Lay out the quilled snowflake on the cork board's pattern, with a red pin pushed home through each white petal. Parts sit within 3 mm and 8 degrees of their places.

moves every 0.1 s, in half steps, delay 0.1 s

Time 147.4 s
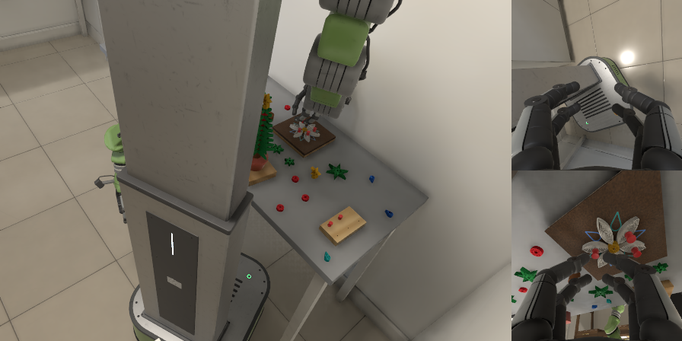C547 R562699500468595495516500401018t518483646i518517646m482516646r482484646e555630431 L427762430509591459457541581050t518533647i518467647m482467647r482533647e459639445

R518476430498524509500
R527482404500534513500
R535490387500538515500
R539496380500540515500
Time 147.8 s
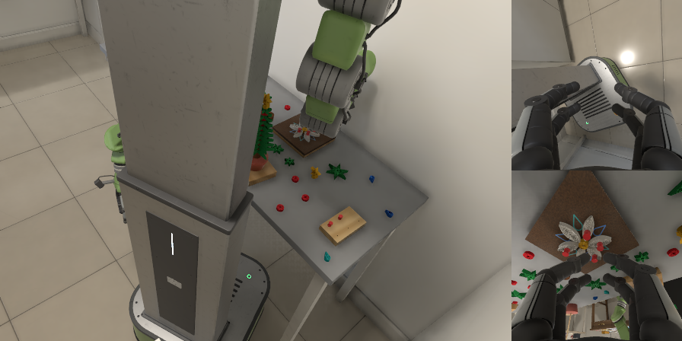C547 R567695482460592503493501400018t518483646i518517646m482517647r482483646e552634414 L427762430509591459457541581050t518533647i518467647m482467647r482533647e459639445

R541502379500538515500
R539504380502538512500
R537506380501536510500t500499500
R534510377500536508500
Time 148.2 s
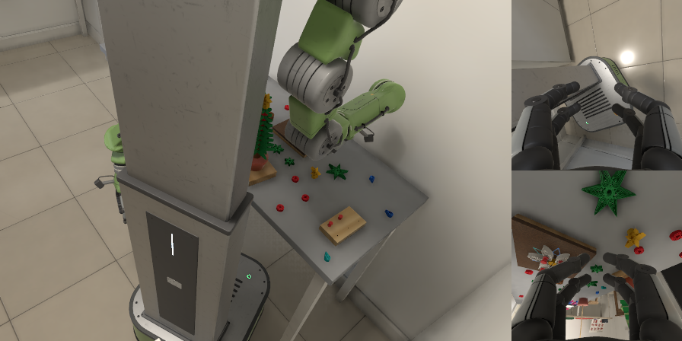C547 R575695460455588516468501405018t518483646i518517646m482517647r482483646e545634403 L427762430509591459457541581050t518533647i518467647m482467647r482533647e459639445

R529512376502534506500
R520512375499534502500
R514510373498532499500
R501508374494530494500
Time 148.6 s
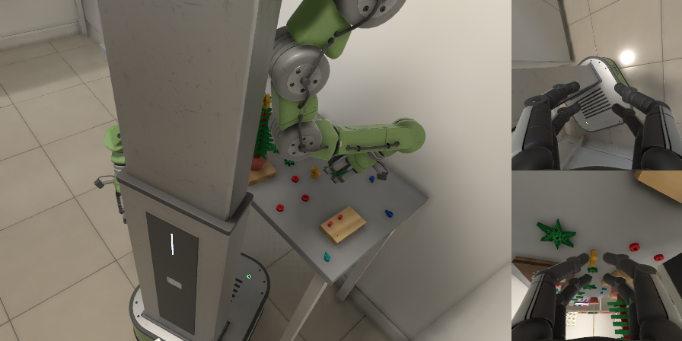C547 R580697434457586529445501417019t518482646i518517646m482517647r482483646e534633400 L427762430509591459457541581050t518533647i518467647m482467647r482533647e459639445

R488508376489530491500
R473506383486528490500
R460502397483524486500
R459504420483518486500
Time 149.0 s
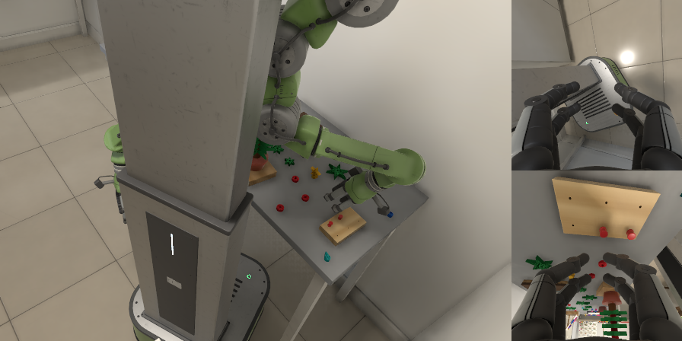C547 R577698408471590533427501431019t518482646i518517646m482517647r482483646e524629408 L427762430509591459457541581050t518533647i518467647m482467647r482533647e459639445

R468506449485510492500
R481506472491506497500
R492504488
R499502496
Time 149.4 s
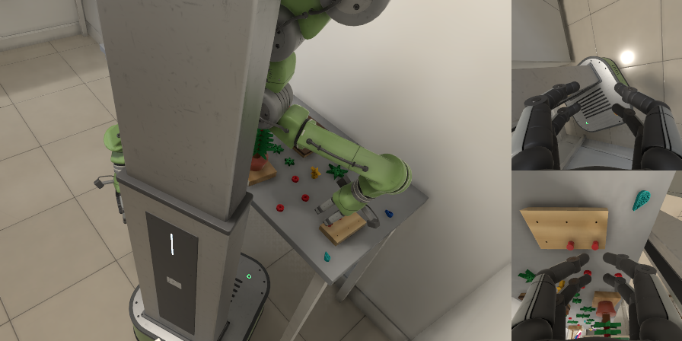C547 R571699399479594528422501437019t518482646i518517646m482517647r482483646e518627417 L427762430509591459457541581050t518533647i518467647m482467647r482533647e459639445

hold
hold
R504512499
R506526500
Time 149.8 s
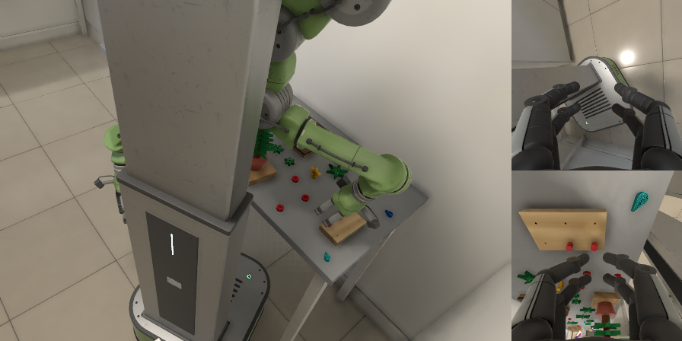C547 R572699399479594527422500437019t518482646i518517646m482517647r482483646e518627417 L427762430509591459457541581050t518533647i518467647m482467647r482533647e459639445

R506532500
R504528501
R502518499
hold
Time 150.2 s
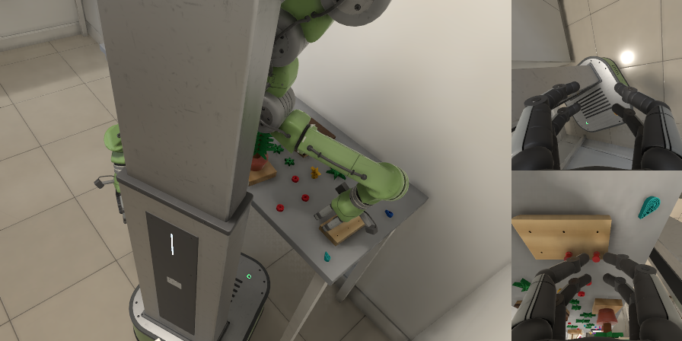C547 R573706399478594527422500437019t518482646i518517646m482517647r482483646e520629415 L427762430509591459457541581050t518533647i518467647m482467647r482533647e459639445

hold
hold
R499500502
R499500502
hold
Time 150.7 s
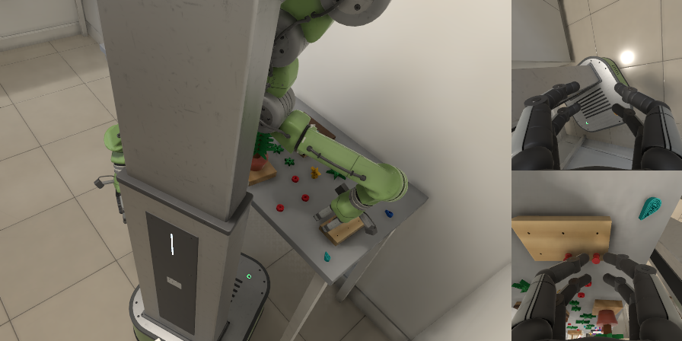C547 R573706399479594527422500437019t518482646i518517646m482517647r482483646e519629416 L427762430509591459457541581050t518533647i518467647m482467647r482533647e459639445

hold
Rt500504500i500496500m500495500r500504500
hold
Rt500504500i500496500m500495500
Rt500504500i500496500m500496500r500504500
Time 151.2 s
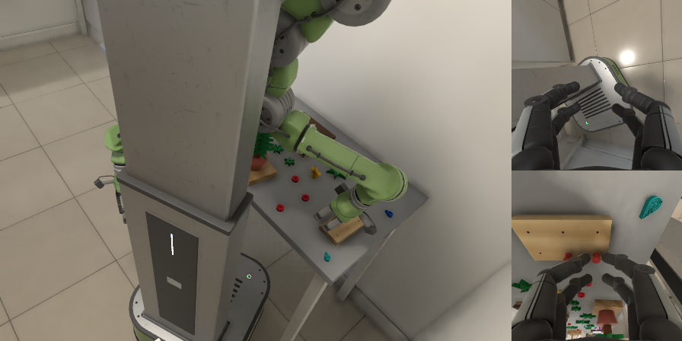C547 R573706399479594527422500437012t518486646i518514646m482514647r482486646e519629416 L427762430509591459457541581050t518533647i518467647m482467647r482533647e459639445

Rt500504500i500496500m500497500
Rt500502499i500496499m500495498r500504499
Rt500505498i500491496m500491496r500508497
Rt500508496i500487494m500488494r500511495
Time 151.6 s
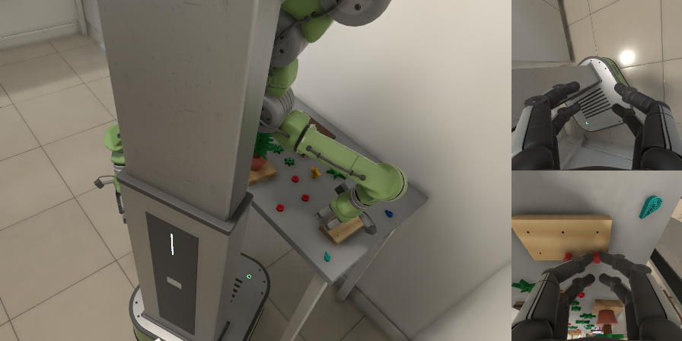C547 R573706399479594527422500437007t518488646i518512647m482509646r482490646e519629416 L427762430509591459457541581050t518533647i518467647m482467647r482533647e459639445

Rm500491496
Rt500508497m500492497r500508496
hold
hold
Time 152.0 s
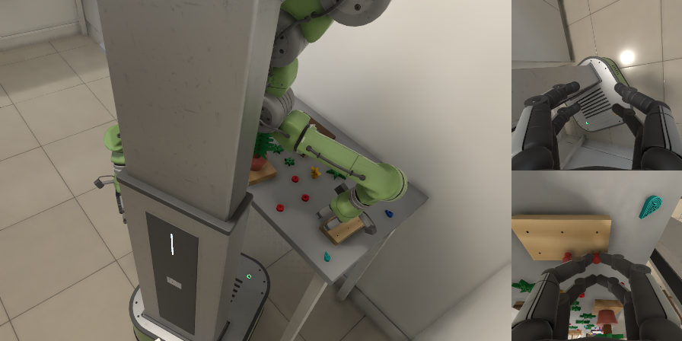C547 R572706399479594527422500437004t518490645i518510646m482505644r482493644e519629416 L427762430509591459457541581050t518533647i518467647m482467647r482533647e459639445

Rt500507497
R500498500
R500486500
R500472500
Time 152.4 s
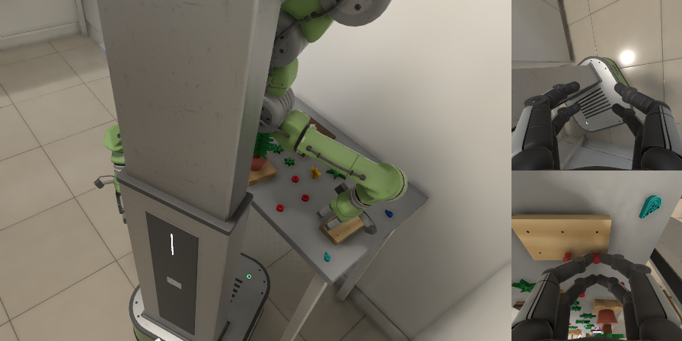C547 R572705399479594527422500437004t518490646i518510646m482505644r482493644e519628416 L427762430509591459457541581050t518533647i518467647m482467647r482533647e459639445

R505468503500498500500
R512472507502496501500
R532476522506488506500
R550478541509480510500
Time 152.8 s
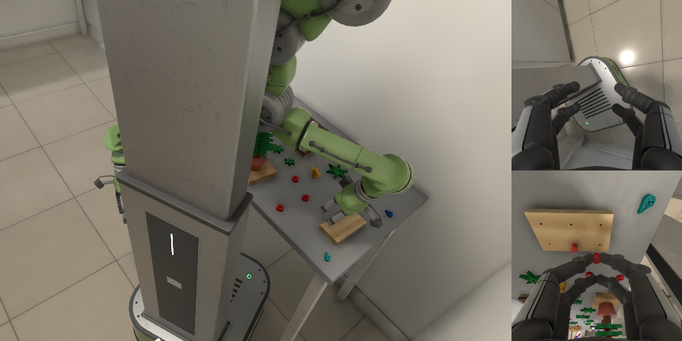C547 R574699400477593527424501435004t518490646i518510646m482505644r482493644e519627415 L427762430509591459457541581050t518533647i518467647m482467647r482533647e459639445

R562476567512470511500
R563476590512460513500
R547478607510452512500
R529478615507448508500
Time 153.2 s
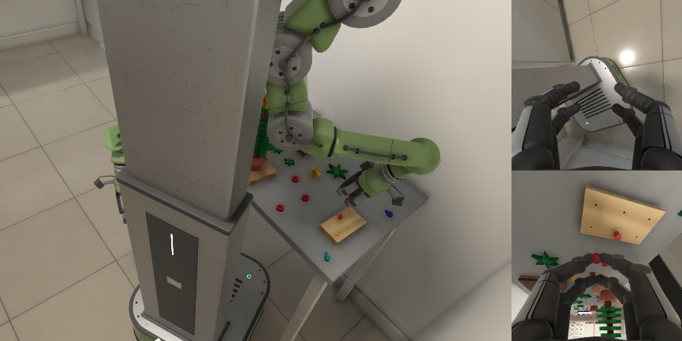C547 R586694416462589526443499418004t518490646i518510646m482505644r482493644e531630404 L427762430509591459457541581050t518533647i518467647m482467647r482533647e459639445

R509480620504448505500 L498500501
R493484621502448501500
R478486620503448497500
R467488617503448495500
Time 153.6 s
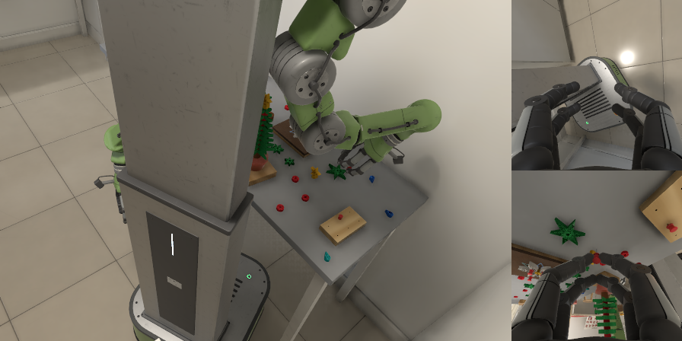C547 R587690441452587509479499402004t518490646i518510646m482505644r482493644e545630403 L427761430509591459457541581050t518533647i518467647m482467647r482533647e459639445

R458490615502448493500
R451494613502448493500
R445496609504450493500
R440498604506450492500
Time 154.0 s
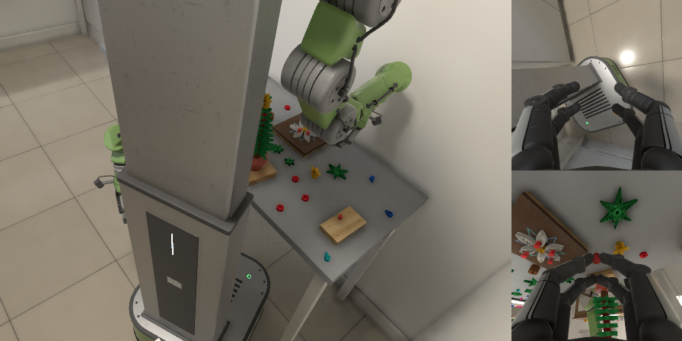C547 R576689468458590490522499402004t518490646i518510646m482505644r482493644e554629415 L427761430509591459457541581050t518533647i518467647m482467647r482533647e459639445

R433504602505452490500
R430508599507452489500
R432512585508456491500
R442516570506464494500
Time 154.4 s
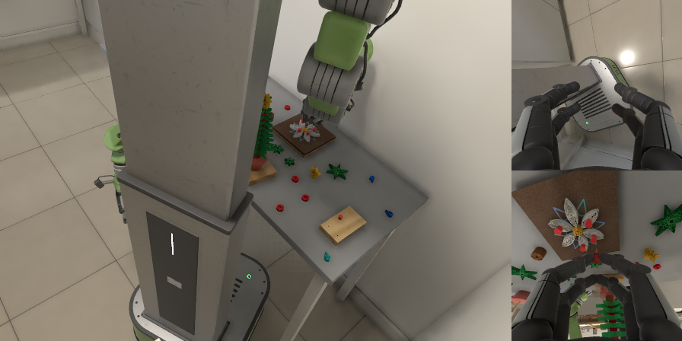C547 R562690488470593479555499416004t518490646i518510646m482505644r482493644e554628429 L426762430509591459457541581050t518533647i518467647m482467647r482533647e459639445

R461522545505476496500
R479526521504488499500
R493532504
R500530500
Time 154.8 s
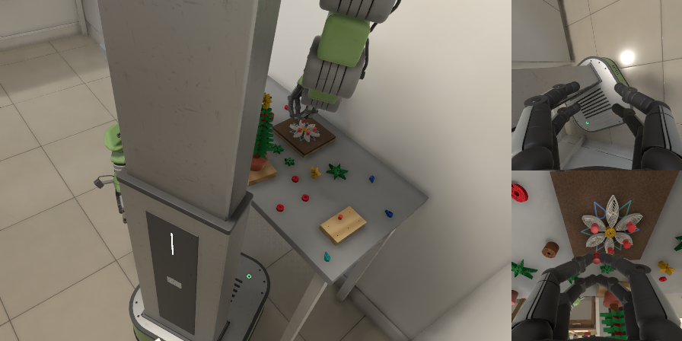C547 R556696495474594477564499423004t518490646i518510646m482505644r482493644e553627435 L426762430509591459457541581050t518533647i518467647m482467647r482533647e459639445

R501518498502500499500
hold
R499500498
hold
R499500496502500499500
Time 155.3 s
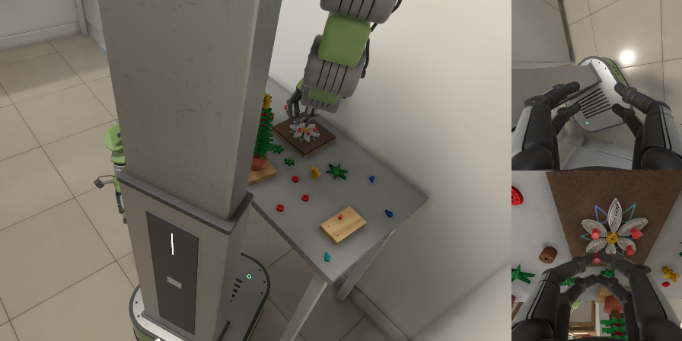C547 R557699495474594478564499423004t518490646i518510646m482505644r482493644e553628435 L426762430509591459457541581050t518533647i518467647m482467647r482533647e459639445

R496502495506500492500
R493506492510500486500
R496508493509500489500
R499510496
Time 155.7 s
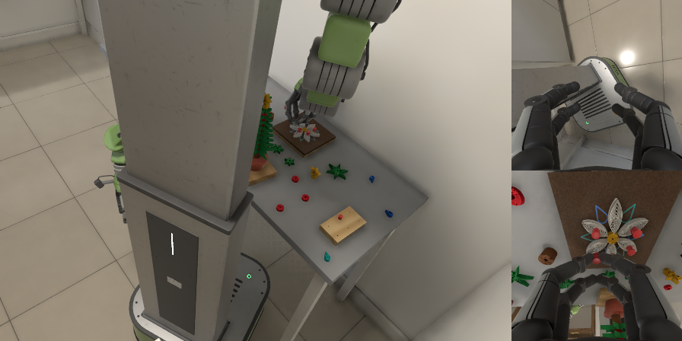C547 R556699494479596482564499423004t518490646i518510646m482505644r482493644e551630431 L426762430509591459457541581050t518533647i518467647m482467647r482533647e459639445

R499514498
R500516500
R500516500
R501516498
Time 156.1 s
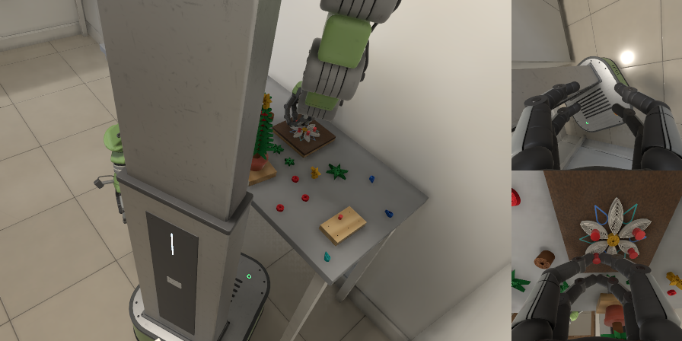C547 R556702494481597483564499423004t518490646i518510646m482505644r482493644e551630430 L426762430509591459457541581050t518533647i518467647m482467647r482533647e459639445

R499512496
hold
hold
hold
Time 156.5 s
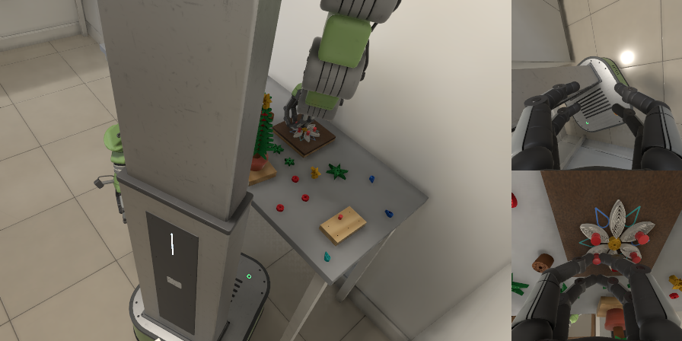C547 R556704494481597484564499423004t518490645i518510645m482505644r482493644e551630431 L426762430509591459457541581050t518533647i518467647m482467647r482533647e459639445

R499500498t500503498i500494498m500496498r500504498
Rt500499500i500499500m500499500r500501500
Ri500501500m500501500r500499500
Rt500499500i500502500m500502500r500499500
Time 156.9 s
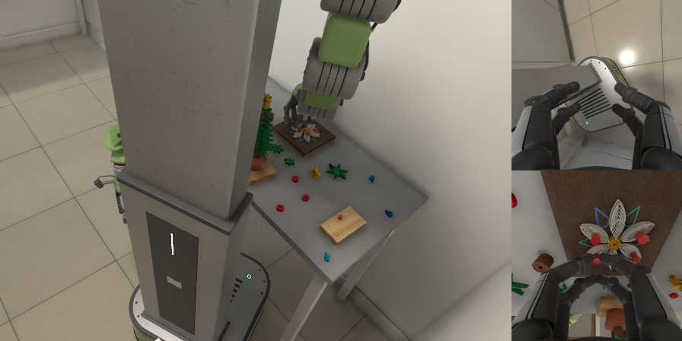C547 R556704494481597483564499423006t518489645i518511646m482506645r482492645e551630431 L426762430509591459457541581050t518533647i518467647m482467647r482533647e459639445

R499500496t500498500i500502500m500502500r500498500
Rt500497500i500503500m500503500r500497500
Rt500496500i500504500m500503500r500496500
R501492498t500498500i500504500m500503500r500497500
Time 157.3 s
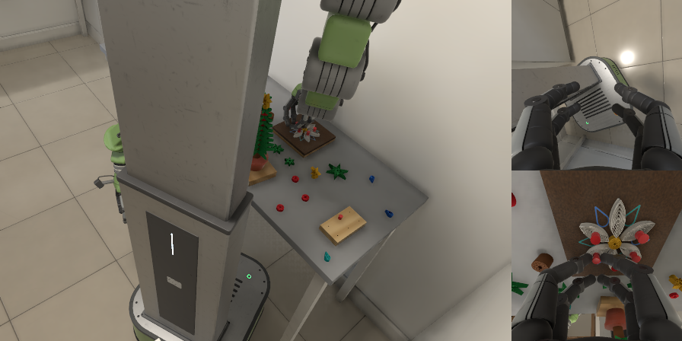C547 R556704494481597483564499423011t518486646i518513645m482508645r482490645e551631430 L426762430509591459457541581050t518533647i518467647m482467647r482533647e459639445

R502480499i500504500
R505470494t500499501i500502501m500505501r500497501
R509466487501504502500m500506501r500496501
R523468466499512502500t500498501
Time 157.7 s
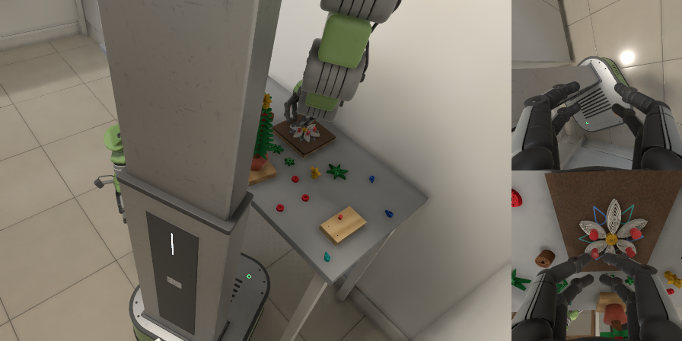C547 R557699493480597484563500422017t518484646i518517646m482513645r482486645e551630429 L426762430509591459457541581050t518533647i518467647m482467647r482533647e459639445

R547472442499520502500m500504501r500497501
R566476421497526503500r500498501
R575478410497532505500
R580478405497534505500
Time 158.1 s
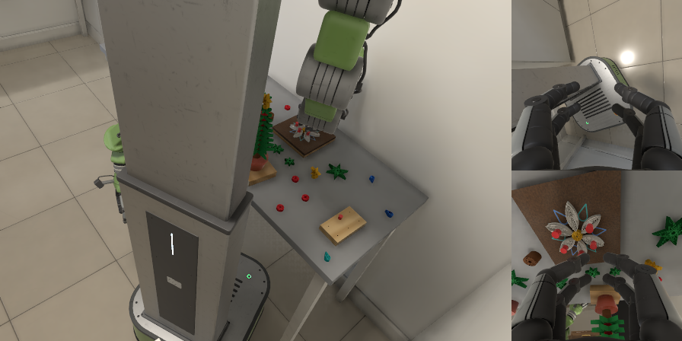C547 R567694481476596486550500414018t518483647i518517646m482517646r482483646e551631420 L426762430509591459457541581050t518533647i518467647m482467647r482533647e459639445

R584478404495532504500
R585478407495532504500
R585476409495532506500
R585474407497532505500
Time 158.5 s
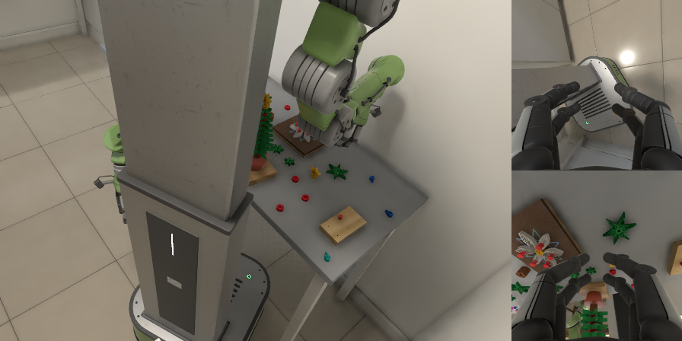C547 R587688459468595493525501403019t518483647i518517646m482517646r482483647e552629410 L426762430509591459457541581050t518533647i518467647m482467647r482533647e459639445

R587470407497530505500e521468494
R585468409497530505500e533452498 Le500500500
R586466411497530505500e544442501
R586464411497530505500e556440498 Le508504498
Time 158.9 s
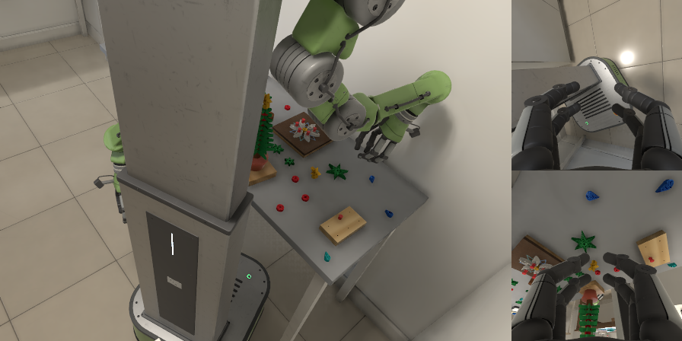C547 R603683442464593500505501400019t518483647i518517646m482517646r482483647e555623409 L426762430509591459457541581050t518533647i518467647m482467647r482533647e458638445

R590458410497530505500e565438495
R585460414498528507500e570444489 Le506502498
R577460422499524504500e569446487
R559470440499518504500e556458485 Le506504498
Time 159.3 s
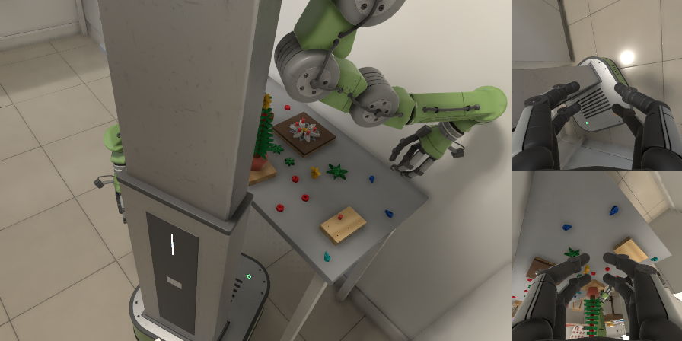C547 R623673422460591508481501402019t518483647i518517646m482517646r482483647e572608407 L427762430509591459457541581050t518533647i518467647m482467647r482533647e459638445

R538480461499512502500
R519492480498506501500
R506496492
R499498498
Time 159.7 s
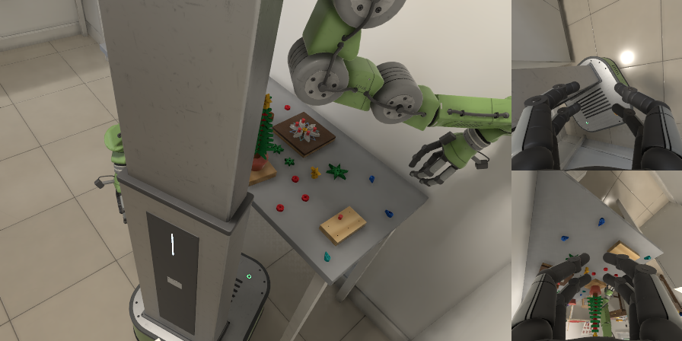C547 R629671417459591510475500403019t518483647i518517646m482517646r482483647e578605405 L427761430509591459457541581050t518533647i518467647m482467647r482533647e459639445

hold
hold
hold
hold
R498500501
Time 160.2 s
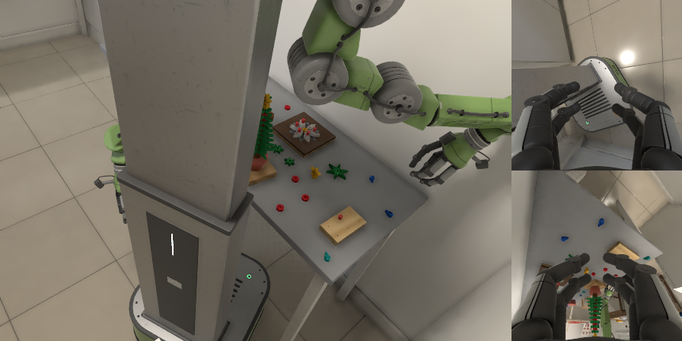C547 R629671417459591510475500403019t518483647i518517646m482517646r482483647e578605405 L427761430509591459457541581050t518533647i518467647m482467647r482533647e459639445

hold
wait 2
B501502499
B504509497
B508519493
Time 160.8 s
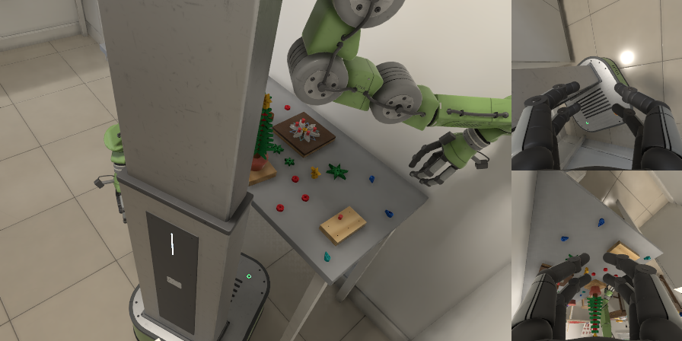C547 R628671417459591510475500403019t518483647i518517646m482517646r482483647e577605405 L426761430508591459457541581050t518533647i518467647m482467647r482533647e459639445

B512528490
B517537487
B521545484
B524551481
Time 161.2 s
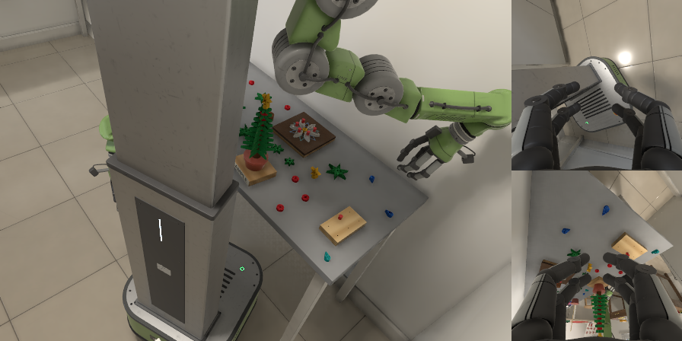C547 R617671425460591512471500404019t518483647i518517646m482517646r482483647e565605416 L416761446507591459461540583050t518533647i518467647m482467647r482533647e449639461

B525555479
B527559478
B528561477
B529562477
